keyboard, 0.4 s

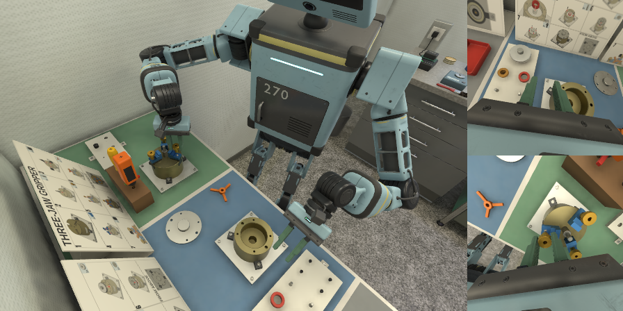R -171 617 606, 0 100 0, -100 0 -3, 24. L 164 620 243, -57 64 -51, -67 0 74, 32. Base. Camera 771, 4 73 68, 100 -5 0

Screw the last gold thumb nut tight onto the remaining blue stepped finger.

R> d1 f3 s1 q1 x24
